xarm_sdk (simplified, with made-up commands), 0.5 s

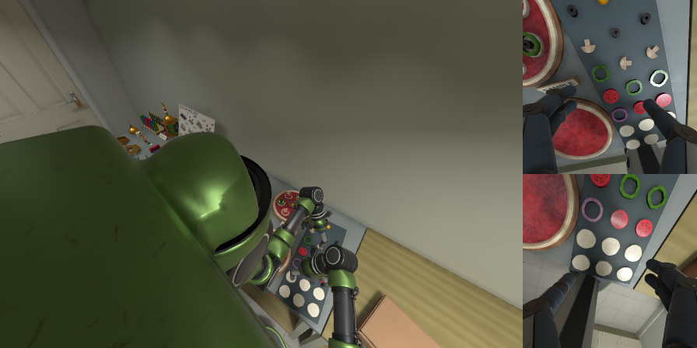R 341 199 1003, 3 -3 -100, 80 -59 4, 100, tips 0 -59 146, 12 58 146, -12 58 147. L 485 342 988, 1 -1 -100, 5 -100 1, 94, tips 0 56 145, 12 -54 147, -12 -55 146. Base. Head 62 45. Camera 70 77 1826, 33 62 -71, 88 -47 0
right.set_servo_cartesian([341.5, 199.5, 1003.3, 177.6, 0.1, 53.5])
right.set_gripper_position(672)
right.move_thumb(0.0, -58.9, 145.6)
right.move_index(11.5, 58.0, 146.3)
right.move_middle(-11.5, 57.6, 147.0)
left.set_servo_cartesian([485.2, 342.1, 988.1, 179.7, -0.3, 3.0])
left.set_gripper_position(633)
left.move_thumb(0.0, 56.4, 145.3)
left.move_index(11.5, -54.4, 146.5)
left.move_middle(-11.5, -54.7, 146.5)
base.move(0.0, 0.0, 0.0)
head.move(62.0, 44.9)

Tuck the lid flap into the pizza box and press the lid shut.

right.set_servo_cartesian([342.2, 198.7, 1003.2, 177.7, 0.1, 53.5])
right.set_gripper_position(669)
right.move_thumb(0.0, -58.8, 145.7)
right.move_index(11.5, 58.5, 147.0)
right.move_middle(-11.5, 57.9, 147.0)
left.set_servo_cartesian([485.8, 341.3, 987.9, 179.7, -0.3, 3.0])
left.set_gripper_position(632)
left.move_thumb(0.0, 56.1, 145.4)
left.move_index(11.5, -54.8, 146.5)
left.move_middle(-11.5, -54.8, 146.4)
base.move(-38.6, 87.2, -0.3)
